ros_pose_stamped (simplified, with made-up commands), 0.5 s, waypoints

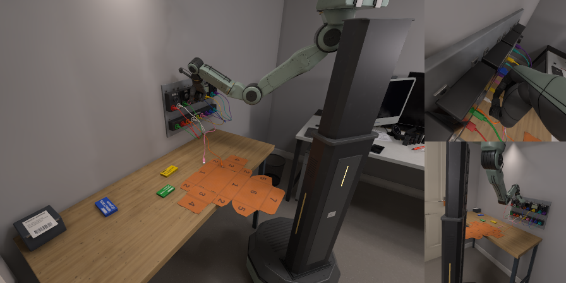R 542 518 304, 4 34 -94, 67 -71 -23, 0, tips 22 48 128, 25 64 131, 8 53 80, -14 50 71. Base. Camera -739 787 689, 85 -26 -45, -30 -96 0
pose: {position: {x: 0.5419, y: 0.5175, z: 0.3038}, orientation: {x: -0.921, y: -0.350, z: -0.079, w: 0.154}}
gripper: {position: 0.0000}
thumb: {thumb_x: 0.0224, thumb_y: 0.0481, thumb_z: 0.1283}
index: {index_x: 0.0250, index_y: 0.0637, index_z: 0.1308}
middle: {middle_x: 0.0083, middle_y: 0.0527, middle_z: 0.0803}
ring: {ring_x: -0.0136, ring_y: 0.0495, ring_z: 0.0713}
base: {forward: 0.0000, left: 0.0000, turn_left: 0.000}

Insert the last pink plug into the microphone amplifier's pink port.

pose: {position: {x: 0.5088, y: 0.4919, z: 0.3159}, orientation: {x: -0.908, y: -0.396, z: -0.119, w: 0.068}}
gripper: {position: 0.0131}
thumb: {thumb_x: 0.0222, thumb_y: 0.0323, thumb_z: 0.1298}
index: {index_x: 0.0230, index_y: 0.0798, index_z: 0.1311}
middle: {middle_x: 0.0083, middle_y: 0.0526, middle_z: 0.0850}
ring: {ring_x: -0.0136, ring_y: 0.0485, ring_z: 0.0794}
base: {forward: 0.0002, left: 0.0000, turn_left: 0.000}
